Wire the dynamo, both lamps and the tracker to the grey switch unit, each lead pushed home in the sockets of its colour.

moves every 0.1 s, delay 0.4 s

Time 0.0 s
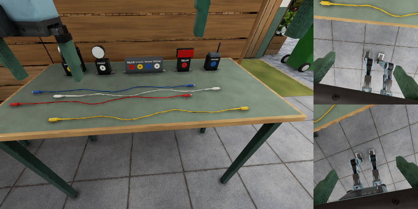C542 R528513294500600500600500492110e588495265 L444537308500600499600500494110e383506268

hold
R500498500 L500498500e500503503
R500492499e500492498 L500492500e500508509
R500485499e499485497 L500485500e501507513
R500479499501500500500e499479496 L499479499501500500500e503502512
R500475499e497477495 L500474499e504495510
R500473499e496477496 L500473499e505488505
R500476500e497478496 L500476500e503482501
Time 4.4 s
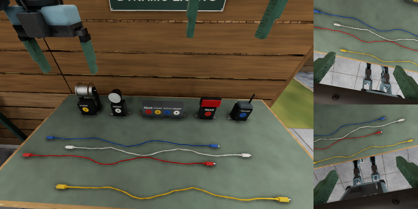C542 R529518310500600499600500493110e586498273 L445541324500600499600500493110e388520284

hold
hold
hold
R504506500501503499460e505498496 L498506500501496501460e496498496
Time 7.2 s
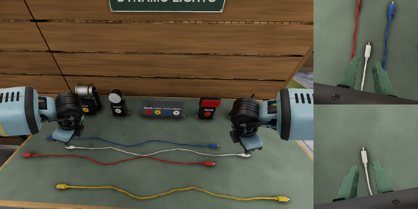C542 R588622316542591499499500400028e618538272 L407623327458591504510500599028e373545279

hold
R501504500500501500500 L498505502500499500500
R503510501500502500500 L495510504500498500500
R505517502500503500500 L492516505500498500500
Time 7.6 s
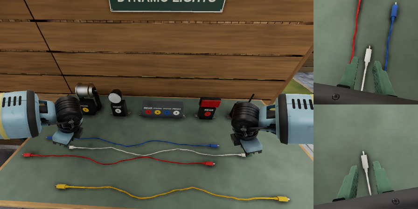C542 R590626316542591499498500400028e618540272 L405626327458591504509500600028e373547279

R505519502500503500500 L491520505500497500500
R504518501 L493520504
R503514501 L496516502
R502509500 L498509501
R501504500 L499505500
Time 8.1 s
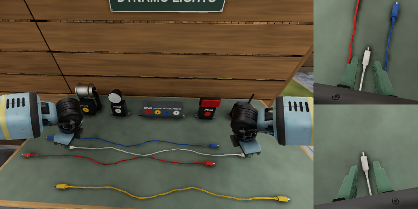C542 R591630316542591498496500400028e618542272 L403629328458591503507500600028e373548279

R500502500
hold
R500502500500500500472 L501500500500500500472
hold
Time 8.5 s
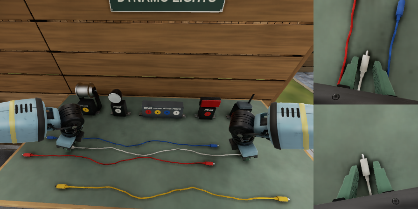C542 R593636316542591497494500400028e617546273 L401636329458591502505500600028e374551280

hold
hold
hold
hold
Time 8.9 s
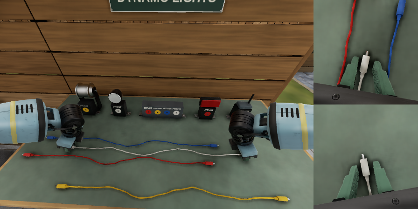C542 R593636317543590497494500400028e617546274 L401637329458591502505500600022e374552280

R499496501 L501494501
R496489502 L504487501
R490478504 L508476502e502487502
R485472506500499500500 L511471504500502500500
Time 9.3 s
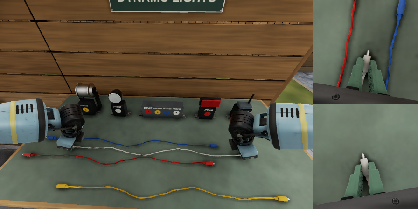C542 R593636316542590497494499400012e617546274 L401637329458591502505500600011e374552280

R483476509500490500500 L512476508500510500500
R482485512500481500500 L511486510500519501500
R479490516500476500500e491491507 L512490514500524501500
R475491520500475500500e487491510 L515491517500526500500
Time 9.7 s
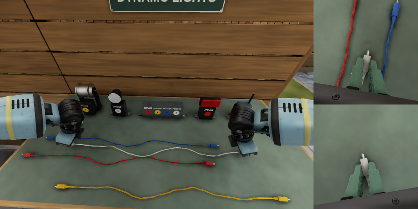C542 R590630318542591498494500400012e617544274 L403629330458591503505500600011e374549280

R473492520500475500500e486493510 L515492518500526500500
R472491521501475500500 L516491519500525500500
R473493520501475500500 L516493518500525500500
R473495520500475500500 L517496517500526500500
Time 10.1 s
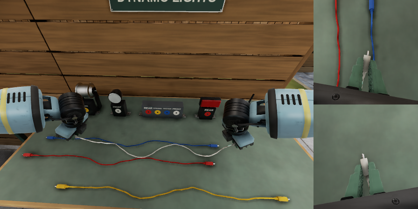C542 R581623323541591509522500403012e614539276 L409623335460590514533500594011e375545281

R472496521500475500500 L517496518501526500500
R470496522501475500500 L518496519501525500500e505495504
R468498522501475500500 L518498520500525500500
R467498523501475500500 L519498520500525500500
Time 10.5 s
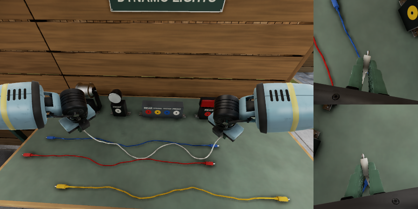C542 R570620333535590524557500417012e608536280 L416620342468591528566501575011e376543282

R466500523500475500500 L520500519500525500500
R465499524500475500500 L520500520500525500500
R466500523500475500500e482502509 L520501519500525500500
R468501521501477500500e483503508 L519501518501524500500
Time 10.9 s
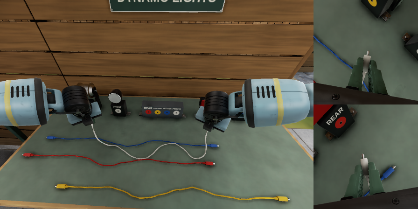C542 R557618342524590536583500444012e602536284 L423619351480591538589500545011e378542283

R475501516501482500500e487504506 L515501514501519500500
R483501511500488500500e491503504 L510501509500513500500
R492500505500494501500 L505501504
R497500501 L502500501500502500500
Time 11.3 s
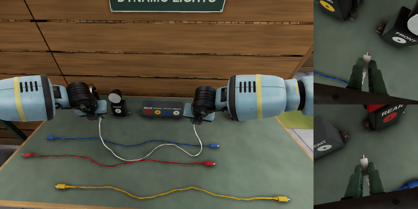C542 R542618353510590542598500478012e595537288 L432619359496591542600500509011e381543286

R500500500
hold
hold
hold
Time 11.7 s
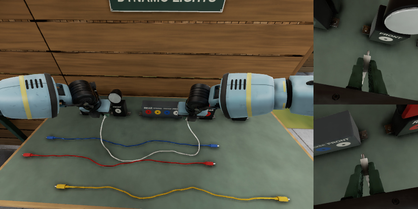C542 R536619357503590543600501493012e590538290 L436619362502591542600500494011e383543287

hold
R496503502 L504504502
R491507503 L509508504
R484512505499499499500 L514513506499500500500
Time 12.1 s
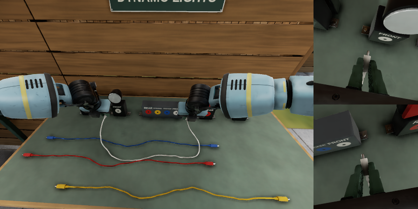C542 R536619357502590543600501493012e590539290 L436619362503591542600500493011e383543288

R481514508 L517515507
R482513509499500499500 L516514507499499499500
R486510508 L512510508
R491505508 L508506508
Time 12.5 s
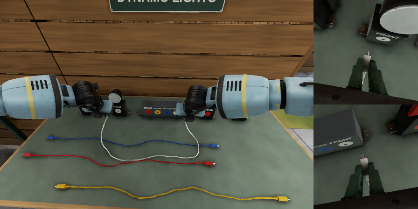C542 R534621358503590543600500493012e589540291 L439621363503591542600500493011e385544289

R496503508 L505503508
R499501509 L502501509
R501501510 L501501509
R501500510 L500500509
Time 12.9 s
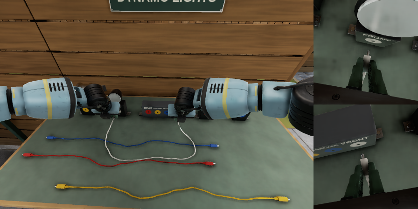C542 R527626361504591542600499493012e580544294 L445627367503591541600500494011e391547293

R500500509 L500499510
R500499509 L501499510
R501499511 L500499511
R501499513 L500499512
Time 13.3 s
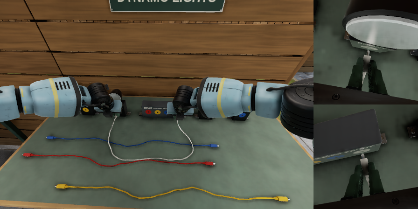C542 R527626366504591542600499493012e577546295 L446627370503591541600500494011e394549295

R501499514 L500499514
R501500513 L500499513
L500499510502500500500
R501499510502500501500
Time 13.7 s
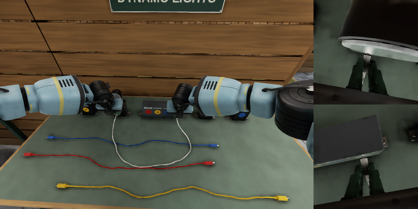C542 R526626369504591540600499494012e575548296 L446627374503592540600500494011e397550297

hold
hold
R501500505 L500499504e498495499
R501500500 L499499500
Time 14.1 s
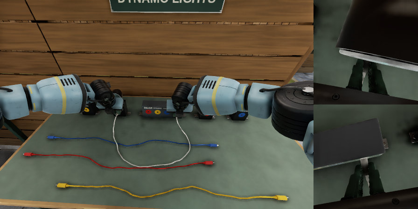C542 R526626370504592540600499493012e573549297 L446628375503592539600500494011e398550298

R501500499 L499499499
hold
R501499499
hold
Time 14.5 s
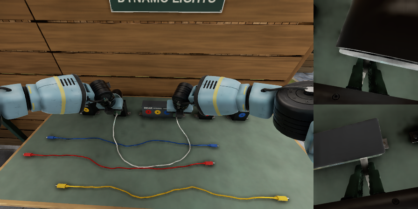C542 R526626369503591541600500493012e574549296 L446628374503592540600500494011e398549297

R501499499500500499516 L499499499500500500517
hold
hold
hold
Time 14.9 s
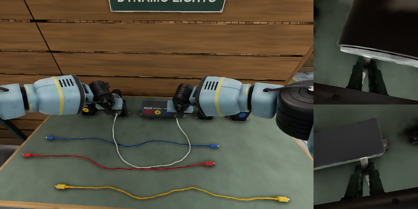C542 R526626368503591542600500494012e575548295 L446627373503591541600500493011e397549296

R500499500 L501499500
R499493497 L500493498
R500486494500501500500 L499485495
R504479488500503500500 L493477489500498500500
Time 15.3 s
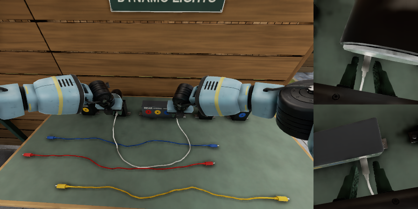C542 R527626368503591542600499494028e575548295 L446627373503591541600500493028e397548297

R507477482500506500500 L487473486500495500500
R510481482500514500500 L479479485500486500500
R512490484500522500500 L473489485500477500500
R515496484500526500500e499489499 L466496485500473500500
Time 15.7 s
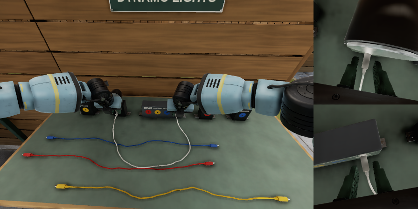C542 R527622366504591542600499493028e576545295 L445623372503591541600500494028e395547296

R517496482500527500500 L462497484500472501500
R517496480500527500500 L461497482500472500500
R518498479500528500500 L462498482500472500500e487494489
R518499479499528500500 L462499482500472500500e488496490
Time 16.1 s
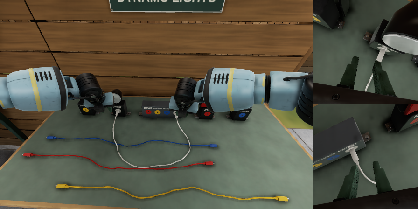C542 R531616359514591540595499469028e580539293 L435616366493591541598499518028e388542291

R518500479499527500500 L461500483500472500500
R519501478500527500500 L457503481499473500500
R520502476500527500500 L454502480500473500500
R521505475500527500500 L453505479500473500500
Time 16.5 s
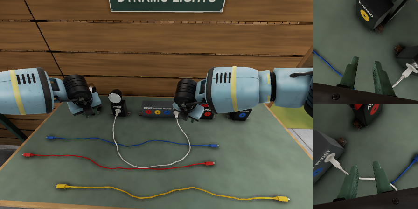C542 R539614350528591532575500434028e581535293 L419614358476591535582500557028e382540286

R521507475500527499500 L453507480500472500500
R519508478500527499500e508502497 L456508482500472500500
R517509481500525500500e507503498 L461509484500474501500
R518514485500519500500 L467515489499482501500
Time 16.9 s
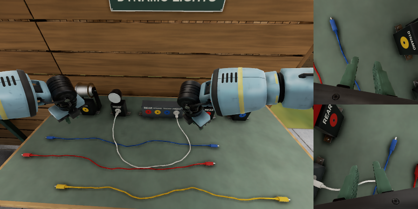C542 R547615340538591518543500410028e584535291 L400615350465591523553499585028e375540280

R520522487499513500500 L472523493499489500500
R516519494500507500500 L481521497500494500500
R510516498500503500500 L489517499500497500500
R504509499 L496509501
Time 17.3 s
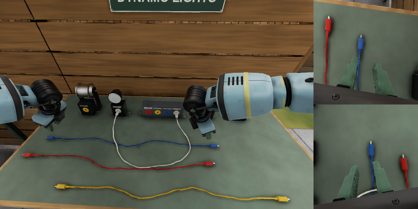C542 R555618331543590503506501400028e588536290 L382619343458590508516499599028e370543275

hold
R500499501500500500500
L500500500
R500500500
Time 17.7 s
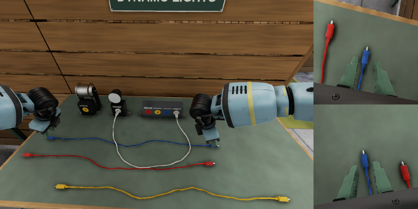C542 R561626328543590499497500400028e592540289 L374627341458591503508500600028e369547274

R500501500 L500501500
R502504500500501500500 L498504500e501498501
R504509501 L496508501501499500500
R507515502500502501500 L494514502501498500500
R507519502500502501500 L493519501
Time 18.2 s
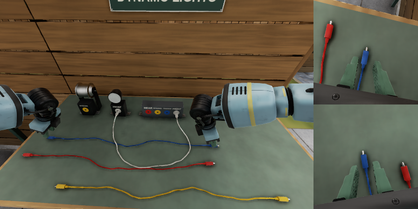C542 R561626328543590498496500400028e592541289 L374627341458591504508500600028e369547274

R506517502 L495517501
R503513500 L497512501
R501508500 L499508500500500500500
R500504500
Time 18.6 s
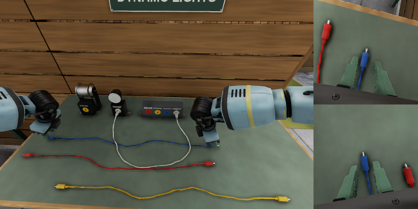C542 R562630328543590498495500400028e593543289 L372631342458591504507499600028e370548275

L500502500
R500503500500500500472 L500502500500500500472
hold
hold
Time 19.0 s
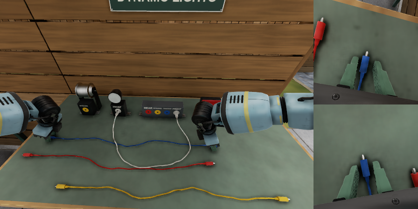C542 R564636328542591497494500400028e593547289 L371636342458591503507499600028e370550276

R501503502
hold
hold
hold
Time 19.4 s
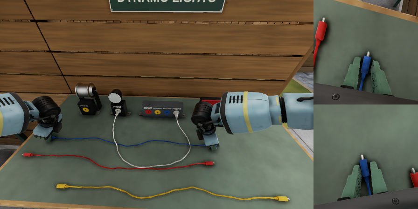C542 R564636329542591497494500400012e593547290 L371637342457590503506500600014e370550277

R499496502 L502495502
R498488503 L505486502
R498477503 L512475501
R500473502500499500500 L521471501500501500500
R508478504500491500500 L531477503500509500500
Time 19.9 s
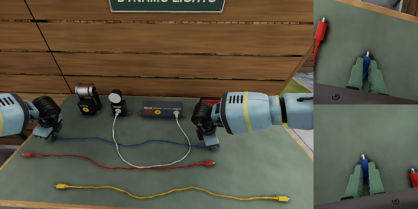C542 R564636328542591497494500400012e593547290 L371636342457590503506499600011e370550276

R517487508500482500500e514486492 L540487506499518500500
R525492511500477500500 L551492509499523500500e512491513
R530492513501475500500 L561492511500525500500
R533492513501475500500 L565492511500526500500
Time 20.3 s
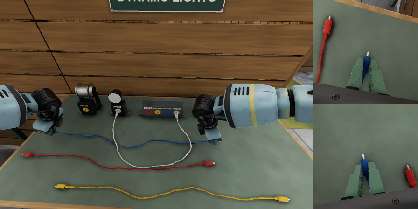C542 R564626330542591498496500400012e594542289 L378626343458591505509499600011e370547276

R532493513500475500500 L566493511500526500500
R531493513500474499500e530502478 L566494511500525500500
R531494514501474499500e531506476 L566496510500525500500
R532496513501475500500 L566497510501525500500e530496521
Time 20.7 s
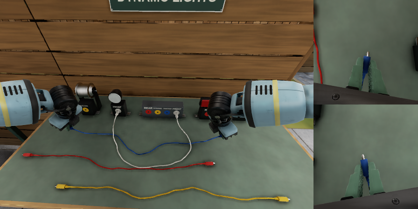C542 R575623334540591513530500405012e603537284 L401623346462591518542500591011e375543280

R532497513500476500500 L567497510501525500500e532496520
R532497513500477499500 L566497510500523500500e536498520
R532499512500478499500e521512478 L566500510499522500500e539501519
R531500512501479500500e520514478 L566500510500521499500e540502517
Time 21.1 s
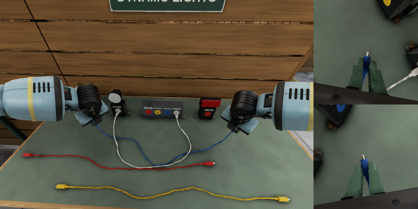C542 R588620339533590527563501423012e615537274 L429620350471591531573500569011e386542289

R532501511501479500500 L567500509500521499500
R531500512500479500500 L567501509500521500500
R531500512500479499500 L565501509501521500500
R528501511500480499500 L561501508501519500500
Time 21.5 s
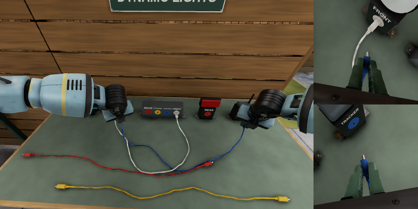C542 R602619345522590536585500448012e625539264 L458620355483591539592500540011e402541298

R525502508500483500500 L553501507500517499500
R518501506501488500500 L538501504500512499500
R511500504501492499500 L523501503500508500500
R504500502500496499500 L510500502
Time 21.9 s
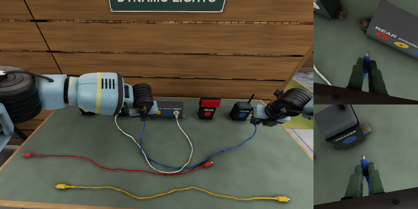C542 R616620349510590542597500476012e630542258 L487620358496591542600500510011e420544304

L503500501
hold
hold
R495503501 L504503501
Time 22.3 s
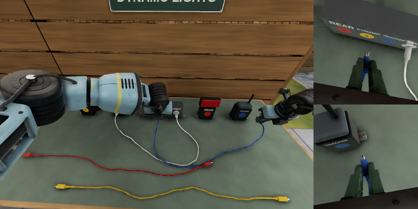C542 R622620351503590543600500492012e631545256 L501620360503591542600500493011e433546305

R489506503499499500500 L509506502
R483510505 L515511504
R480512506499500500500 L519513506
R481512506499500500500 L518512507
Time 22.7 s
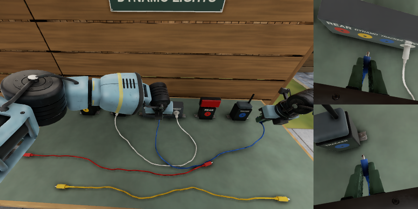C542 R622620352503590543600500492012e631545256 L502620360503591542600500494011e434547305

R486508507499499500500 L513508507
R491505508 L507504508
R495502508 L504502508
R499501509 L502501509
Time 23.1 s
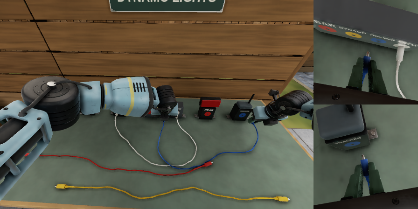C542 R615625354503591542600500493012e628546260 L509625362503591542600500494011e441550305

R500500509 L501500509
R500500509 L500500510
R501500509 L500500509
R500500510e492499509 L501500509
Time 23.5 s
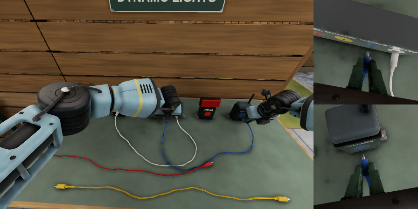C542 R612626357502591541600500494012e625547265 L512627365503591542600500494011e447553304

R500500510 L500499511
R500499513 L500499513
R500499513 L500499515
R500500513
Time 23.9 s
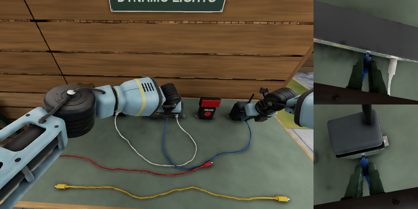C542 R612627361503591541600500494012e623548268 L512627369503591541600500494011e449555304

L500499512
hold
hold
R499500504 L499499505
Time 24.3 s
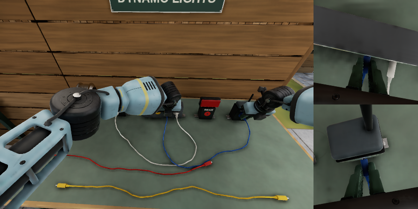C542 R612626364503592539600500494012e620549272 L512627371502592540600500494012e452556304

R499500499 L499499499
R499499498 L499499498
hold
hold
L500499499 B500500500
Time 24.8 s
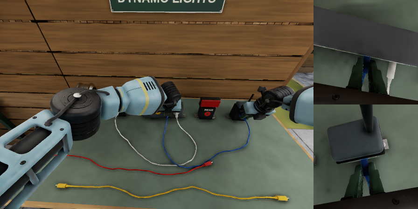C542 R612626363503592540600500494012e620548271 L512627371503591541600500493012e452556303

hold
hold
hold
hold
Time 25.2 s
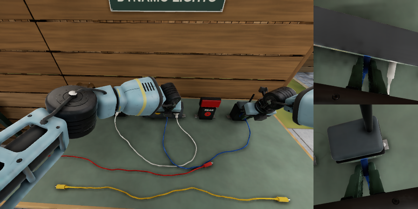C542 R612626362503591541600500494012e621548269 L512627370503591542600500493012e450555303

hold
hold
hold
R499499499500500500516 L500500499500500500517
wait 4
R500498499 L499495499
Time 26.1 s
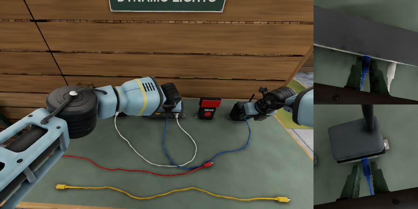C542 R612626362503591541600500494027e621548269 L512627370503591542600500494022e450555303

R500495497 L499488495
R499490495 L495480490
R499484492 L489473486
R496480490500501500500 L478476485500495500500
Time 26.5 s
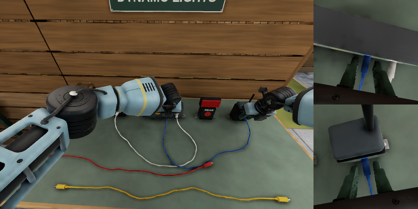C542 R612626362503591541600500494028e621548269 L512627369503591542600500494029e450555303

R492481487500502500500 L466486485500487500500
R487486485500505500500 L454495484499482500500
R484491484500511500500 L444497483499480500500
R480495481500515500500 L438497482500479500500
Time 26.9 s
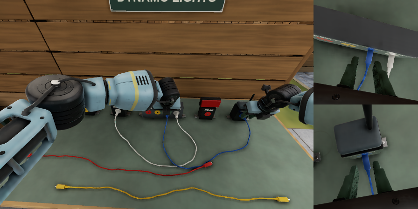C542 R611621360503591541600500494028e623545267 L509618365502590542600500494029e444549304

R475497477500516500500 L437497481500478500500
R471497475500517501500 L437498480499478500500
R470498474500518501500e495492505 L437499480499479500500
R470497474500518500500e492491508 L437499480499479500500e457493484
